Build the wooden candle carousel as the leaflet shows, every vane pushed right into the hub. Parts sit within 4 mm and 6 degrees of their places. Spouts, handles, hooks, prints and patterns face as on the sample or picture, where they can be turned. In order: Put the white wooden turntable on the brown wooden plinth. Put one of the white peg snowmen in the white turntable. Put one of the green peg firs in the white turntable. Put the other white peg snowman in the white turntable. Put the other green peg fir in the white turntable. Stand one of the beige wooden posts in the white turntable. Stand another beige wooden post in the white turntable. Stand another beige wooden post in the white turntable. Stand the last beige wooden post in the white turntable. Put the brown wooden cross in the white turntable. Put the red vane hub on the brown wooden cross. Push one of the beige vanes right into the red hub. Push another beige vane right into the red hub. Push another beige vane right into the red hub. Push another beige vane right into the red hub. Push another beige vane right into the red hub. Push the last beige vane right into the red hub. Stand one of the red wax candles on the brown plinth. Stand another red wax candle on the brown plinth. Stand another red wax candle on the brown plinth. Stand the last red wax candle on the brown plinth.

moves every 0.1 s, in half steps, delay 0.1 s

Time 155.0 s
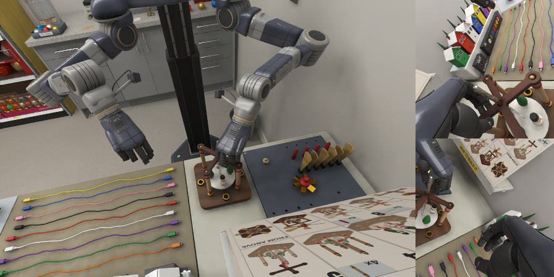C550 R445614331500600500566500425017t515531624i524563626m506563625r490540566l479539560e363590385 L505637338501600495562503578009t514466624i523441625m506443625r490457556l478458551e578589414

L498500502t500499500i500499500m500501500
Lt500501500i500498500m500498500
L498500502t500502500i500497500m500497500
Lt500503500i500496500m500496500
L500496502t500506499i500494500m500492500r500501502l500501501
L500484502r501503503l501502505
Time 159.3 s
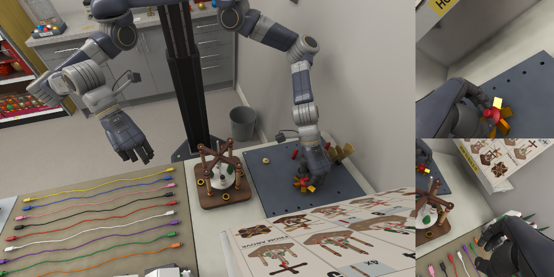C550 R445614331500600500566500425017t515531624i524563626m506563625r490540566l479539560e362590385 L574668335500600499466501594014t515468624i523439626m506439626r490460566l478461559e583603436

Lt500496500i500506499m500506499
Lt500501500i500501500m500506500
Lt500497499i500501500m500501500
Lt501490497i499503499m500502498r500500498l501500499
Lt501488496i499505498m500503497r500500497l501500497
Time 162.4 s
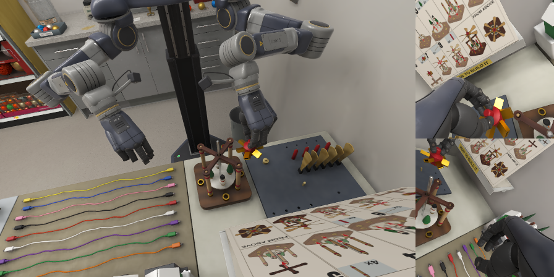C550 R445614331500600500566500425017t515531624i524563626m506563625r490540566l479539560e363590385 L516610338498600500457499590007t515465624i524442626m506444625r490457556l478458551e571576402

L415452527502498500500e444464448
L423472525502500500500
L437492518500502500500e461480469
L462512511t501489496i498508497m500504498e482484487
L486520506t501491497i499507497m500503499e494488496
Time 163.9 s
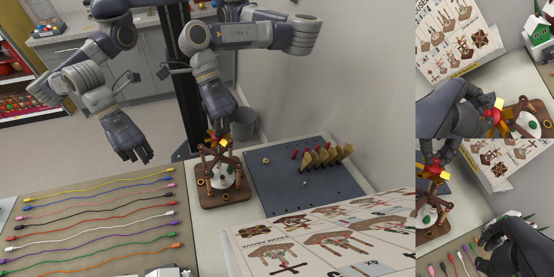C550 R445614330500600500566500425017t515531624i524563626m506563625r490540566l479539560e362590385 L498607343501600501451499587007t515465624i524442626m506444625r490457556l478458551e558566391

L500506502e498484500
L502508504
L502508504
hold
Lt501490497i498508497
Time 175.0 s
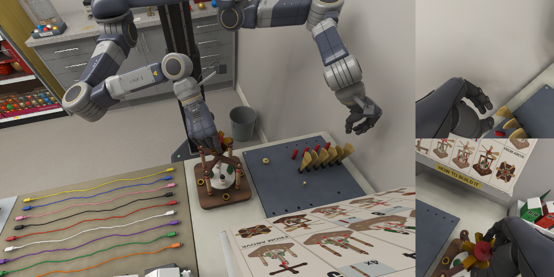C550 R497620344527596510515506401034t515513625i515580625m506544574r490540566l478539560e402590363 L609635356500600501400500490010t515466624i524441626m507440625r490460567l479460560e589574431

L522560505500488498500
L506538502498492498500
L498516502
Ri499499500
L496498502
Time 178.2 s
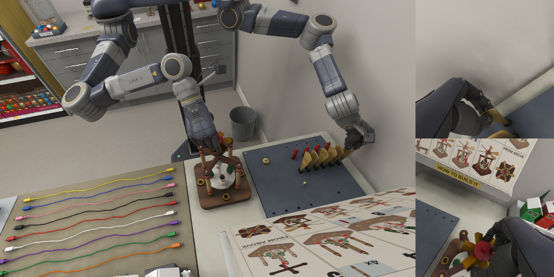C550 R497620343527596510515506401033t515514625i515580626m506544574r490540566l478539560e402590364 L614654356500600500402500482000t515460624i524447625m506446625r490460563l479460557e587583428

R498500502500494500500i500499500 L498478502r500500497l501499498
R498498502498486498500t499500500i500499499 L498462502r500500497l500500498
R498498500498476498500 L498450502
R498498500498470500500 L496440510r500499497l500500498
R498496500498466500500e478498505 L493434526e513464526
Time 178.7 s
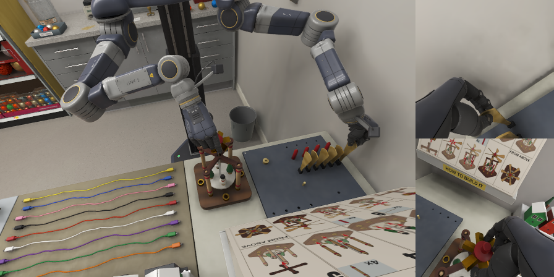C550 R497620343526596512526505404033t515514625i514579626m506544574r490540566l478539560e400591364 L614647356500600500402500482000t515460624i524447625m507446625r490460560l479460554e588580429

R498496502498464498500i501500500 L491430540e515458538
R498496502498466498500 L490430548r499499498l500499498
R500496500498474500500 L489440542500500504500
R500496500498482500500 L491456530500496510500
R498500500500490500500e496496502 L485474519501492518500r500498499l500499499
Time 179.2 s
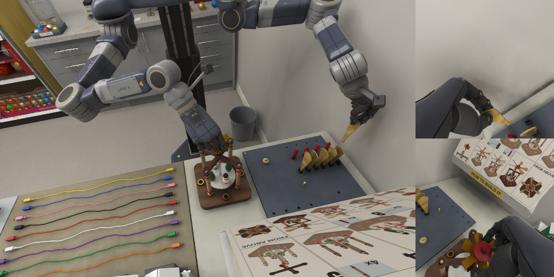C550 R497619343521596518553504416033t515514625i515580625m506544574r490540566l478539560e395591365 L612629366500600500402500482000t515460624i524447625m507446625r490459557l478459552e592571439

L474484511501488526500
L462488507499484530500
L452492506499484532500
L448494504499484532500
L448494504499482534500e498510490
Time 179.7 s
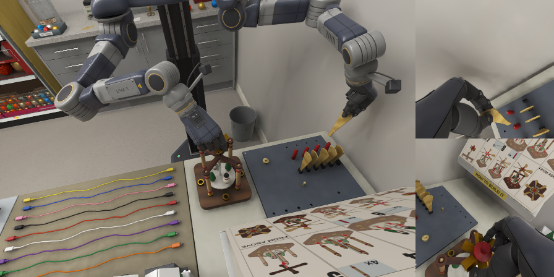C550 R497619343520596519557504418033t515514625i515580625m506544574r490540566l478539560e395590365 L602625369473596498409474469000t515460624i524447625m507446625r490457556l478458551e592572440

L446494504499482534500e500490496
L444496504499484532500e502478498
Re502502500 L442496504499484532500e500476502
Rt500500499e500500500 L442494504499484532500e500482504
Ri499500499 L440496506499482534500e502506504
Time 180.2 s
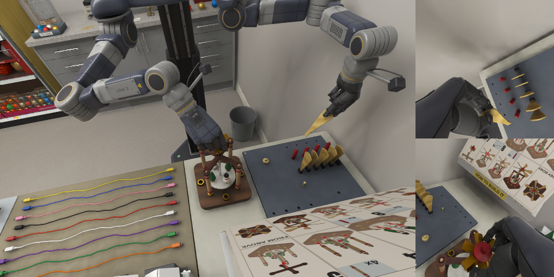C550 R497619343520596519557504418033t515514625i515580625m506544574r490540566l478539560e395590365 L588624369449585491425450457000t515460624i524447625m507446625r490457556l478458551e592568441

R498498502 L440498504499482534500e502516506
L440498504499484532500e502508506
Rt500500501i500500501 L438498504499484532500e502510512
L438498502497484532500e500526512
L438498504499484534500e500538514
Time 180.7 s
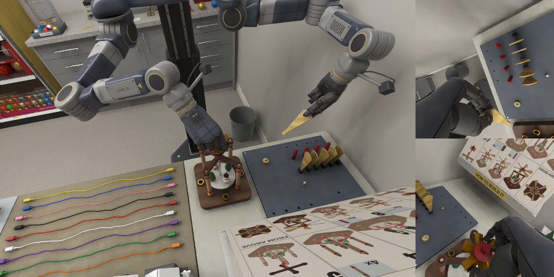C550 R497619343520596519557504418034t515513624i514580625m506544574r490540566l478539560e395590365 L569623369426564479454429447000t515460624i524447625m507446625r490457556l478458551e592572444

L438498504499482534500e500536514
L438500504499482532500e499544516
L438496500497484532500e495548516
L438498502497484532500e493550518
L438500502499484532500e493548518
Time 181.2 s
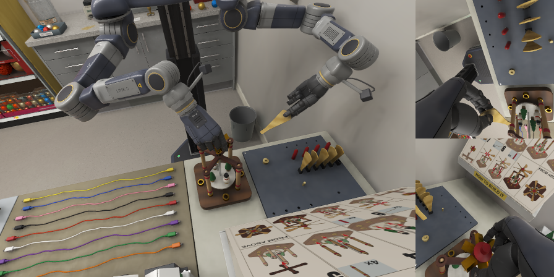C550 R497619343520596519557504418034t515513625i515580626m506544574r490540566l478539560e395590365 L554621369415541466484419443000t515460624i524447625m507446625r490457556l478458551e592581449

L438500500499482534500e491548518
L438500498499482534500e487552520
L440500498499484532500
L446500496499486530500
L458502493499488526500
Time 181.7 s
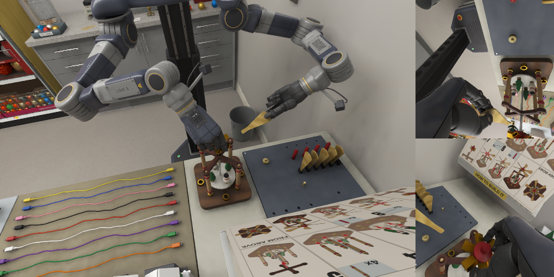C550 R497619343520596519557504418034t515513625i515580626m506544574r490540566l478539560e395590365 L536621367414511451522420444000t515460624i524447625m507446625r490457556l478458551e588598455

L468502491499490518500
Ri501500500 L474500489i499506498m499506497
Ri501500499 L480498491
hold
hold
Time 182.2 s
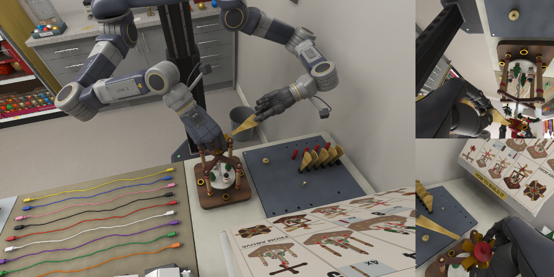C550 R497619343520596519557504418034t515513625i515580625m506544574r490540566l478539560e395590365 L529621364416501446533423446000t515460624i524447626m506446625r490457556l478458551e586602455

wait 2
Ri499500501
hold
L500500502
hold
L498500502
hold
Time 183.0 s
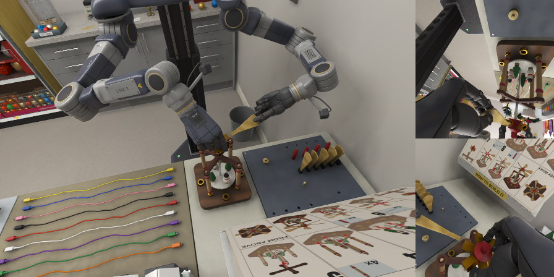C550 R497619343521596519557504418034t515513625i515580626m506544574r490540566l478539560e395590365 L529621365416501446533423446000t515460624i524447626m506446625r490457556l478458551e586602455

hold
R500500502 L492498500500500498500
R502500502502500498500 L488496500502502496500
R500500502 L488496498504502496500
L488498498
R498500502 L488498498500500498500
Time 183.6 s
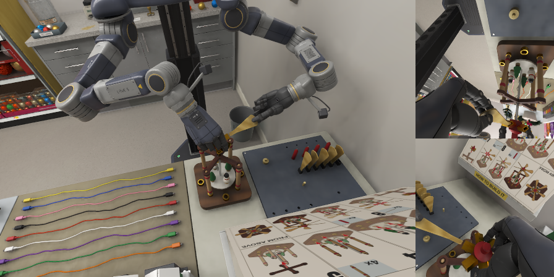C550 R497619343521596520557504418034t515513625i515580626m506544574r490540566l478539560e395591365 L527621364416504447531423445000t515460624i524447626m506446625r490457556l478458551e586601453

L490498498
R500498504 L492498496
R502498504 L490498496
R502498504500500500500t501501499
Rt502501499i501499499
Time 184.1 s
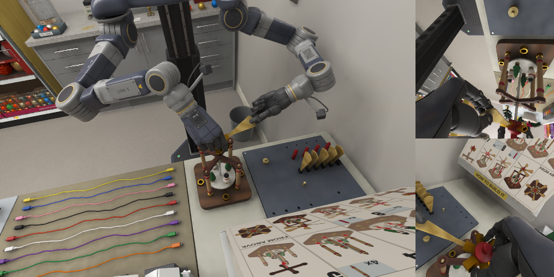C550 R497620343521596519557504418034t513513625i514581626m506544574r490540566l478539560e396591365 L526621363416505447531422445000t515460624i524447626m506446625r490457556l478458551e586601452

hold
Rt503501500i502499500 L494498500
Lt502485495i497509497m499507497l500500501
R502498506t504501500i502498500 L494498498500502500500t503475489i496513494m499512494r500500501
Ri501498500 L494496498502502498500t504469484i495516492m499514492
Rt505502501i501498500 Lm499514492
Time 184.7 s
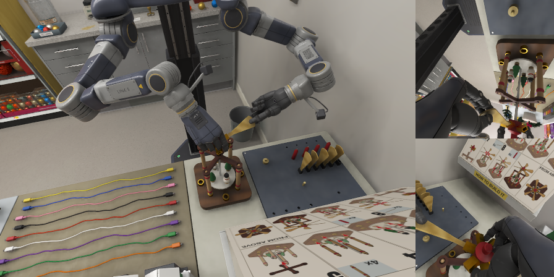C550 R497620343521596519557504418035t513513624i515581625m506544574r490540566l478539560e396591365 L526621363415505447530423444000t515460624i523448625m506447625r490457556l478458551e587601451

R504498508 L492498498t505469484i497517493m499515492r500500499
L490498496i497517492l501500499
R506498510i501498500 L486498494i499518492
R508498510t505503500 L482498493
R508498510i501497500 L482498493
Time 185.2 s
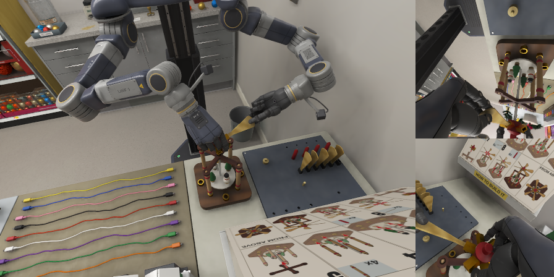C550 R498620343521596519556504418035t514513624i515581625m506544574r490540566l478539560e396591365 L525620362415506447529423444000t515459624i524448626m502448624r490457556l478458551e587600450

Rt506503500 L482498491
Rt503504500i501496500r500500499l501500499 L480498491
Rt502508500i501492500m500500497r500500497l501500497 L480498493
L482498495t503470484i496518491m503515491
Rt504507500i502493500m500500497r500500497l501500497 L486498494
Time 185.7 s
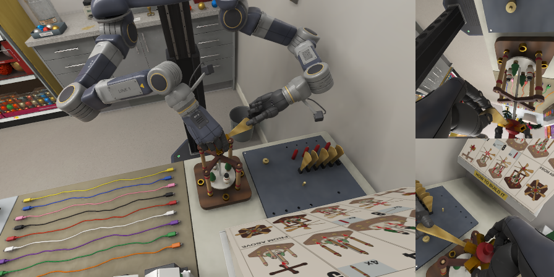C550 R498620343521596519556504417034t511514624i514580625m506544573r490540565l479539558e396591365 L523621361415506447529423444000t515459624i523447626m502448624r490457556l478458551e586601448

R508496512t505505500i502495500m500500497r500500497l501500497 L486498494
Rt505503500i502497500m500500497r500500497l500501498 Lt503470485m501515492
Rt505502500i502498500m500500497r500501498
Rm500499499r500501500
Rt505502500i502498500m500499500l500500501
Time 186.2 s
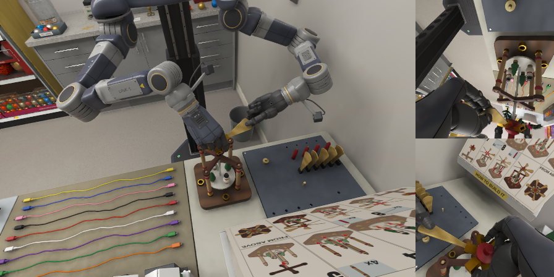C550 R498620343521596519556504417035t510513624i514580625m506544569r490540561l479540555e397591365 L522621360415506447529423444000t514459623i523448626m503447625r490457556l478458551e586601448

R506498512m500499501r500500502l500500502 Lt503470485m502516491
R502498510 L490496500498500500500
R498498506t505504500i502497500 L492496502496498498500
R496498502i502496500r500500499l500500499 L494498504496496498500m498514492
R494498502t504504500i501496500m500500499 L496498504496498498500t501477490i497514494m498510495
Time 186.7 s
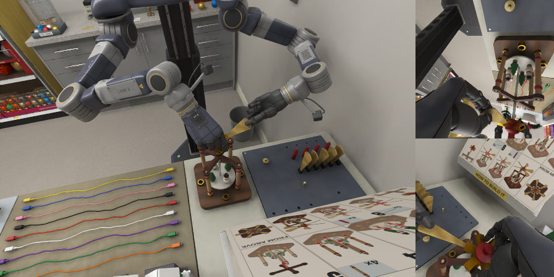C550 R497620343521596519557504418034t512513624i515580625m506543570r490541563l478540557e396591365 L522620361416506446529421446000t514459624i523448625m509447625r490457556l478458551e586601449

R496498502 L496498504t500492497i499505498m498504498
Lt500501500i500499500m499499500
Rm500500501 Lt500502500i500498500m500498500
Rt502502500i500499500r500500501l501500501 Lt500503500i500497500m500497500
Rm500500502 Lt500503500i500496500m500496500
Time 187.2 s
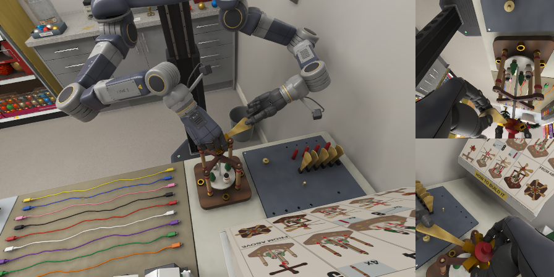C550 R497620343521596520557504418032t514514624i515579625m506543569r490541562l478540556e395591365 L522620361416506446529421446002t514462624i523446626m508445625r490457556l478458551e586601450

Rr500500502l501500502 Lt501505500i500494500m499495500r500502504l500502504
Rm500500502 Li501495500r500501504l500501503
Lt501502500i501497500r500502507l501502506
Lm499499500l500501503
Rr500500501l500500501 Lr500500504l500500503
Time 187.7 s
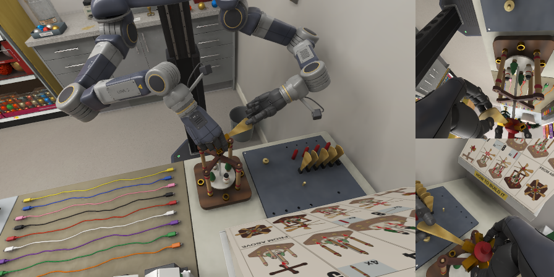C550 R497620343521596520557504418032t515514624i515579625m506543572r490541564l479540558e396591365 L522620361416506446529421446012t515467624i524439626m507440625r490460562l479460556e586601450

Rt500501500m500500501 Lr500500502l500500502
R498496502 L500500504r500500502e502494502
R498488502 L508498510r500500502e502494508
R498478502500502500500 L519498515r500500502l500500501e503496516
R498476502500508500500i500501500 L527498521500498498500
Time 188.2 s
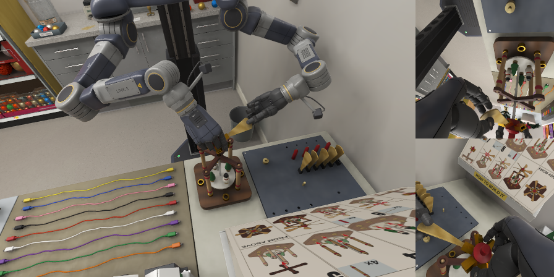C550 R497617343521596519556504418031t515515624i515578625m506543573r490541565l479540558e396590365 L524620363416506446529421446012t515467624i524439626m506440625r490459565l478460558e587600452

R496480502500514500500t500499500i500502500m500500501r500500501l500499501 L535498525500498496500t500501500i500501500l501501501
R496486502500524500500 L549496524500502488500t500497499i500503499m500502499r500500499
R496490502500532500500m500500501l500500501e512486494 L563496518501506478500t500499501i500501500m500501500r500501500
R496494502500534500500e516482491 L564498506503510470500t500497499i500502499m500502499r500500499
R496498502500534502500 L560498496503514466500t501493498i499504499m500503499r500500498l500499498
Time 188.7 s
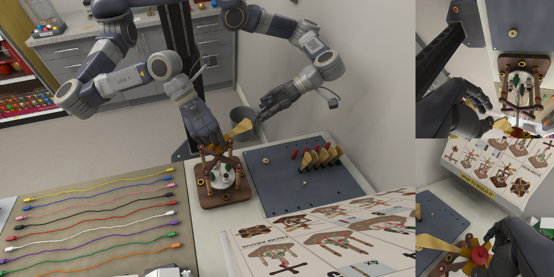C550 R497614343525596514536504407033t515514624i515580625m506543574r490541566l479539560e398586363 L539620367416519449515418445009t515465624i524441625m506441625r490460566l479461559e590593456

R496500502500534502500 L556500490505516466500t500501500i500499500m500500501r499500500l500499500e515442458
R496500504500534500500 L556500488505516466500i500498501m500499501r500500501l500500501e511440460
R496500504500536500500 L554502490503518466500e507446460
R496498504500536500500 L552504490503518468500e503456458
R498498504500534502500 L552508488503518468500e499462456
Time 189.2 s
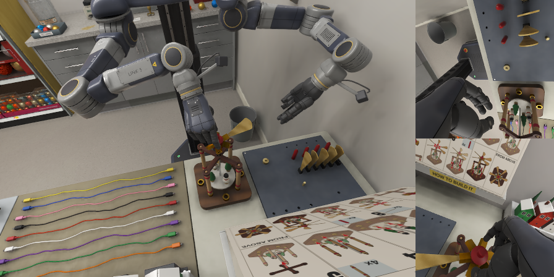C550 R497614343528596505503505400033t514514624i515580625m506543574r490541566l479539560e405584362 L555622365419547464480421443010t515466624i524440626m506441625r490460566l479461560e592579446

R498498502500534502500 L552508486503518466500e497462458
R496500502500534500500 L552510486503518466500e497462460
R496500504500534500500 L552512486503518468500e495468460
R496502504500534500500 L552512486503518468500
R498504504500530500500 L552514486503518468500
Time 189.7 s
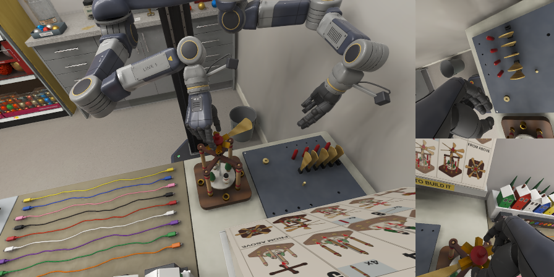C550 R497614343528596497474505403033t514514624i515580625m506543574r490541566l479539560e413584361 L569626361431568477451432446010t515466624i524440626m506441625r490460566l479461560e591571438

R496514504500522502500 L550520488503520468500
R496516502500514502500 L550520488503520466500
R498520502500508500500 L550522488503518466500
R498520502 L548522488501518466500e491488474
R498512502 L546522491501518466500e491486476
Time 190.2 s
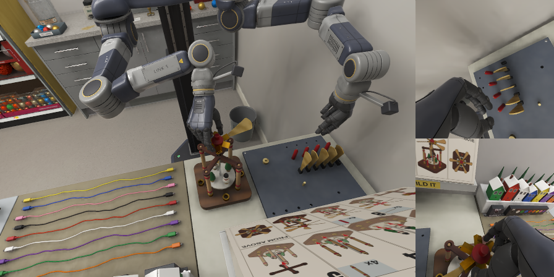C550 R497619343527596493459505409033t515514624i515580625m506543574r490541566l479539560e418586361 L585633358454588492421455458010t515466624i523440626m506441625r490460566l479461560e589566429

L546522491501518468500
L546522493501518468500
L544522493503518466500
L540522493503518466500
L534520493501516466500
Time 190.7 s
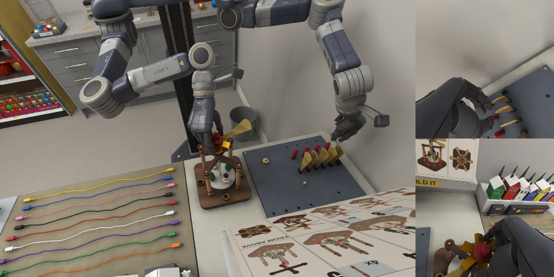C550 R497619343527596493459505409033t515514624i515580625m506543574r490541566l479539560e418586361 L598640355479598499406480471010t515466624i523440626m506441625r490460566l479461560e587565425

L524520497501514470500e491498482
L512520500501514476500
Rt501500500 L504518500500508486500
L500518502500502494500
hold
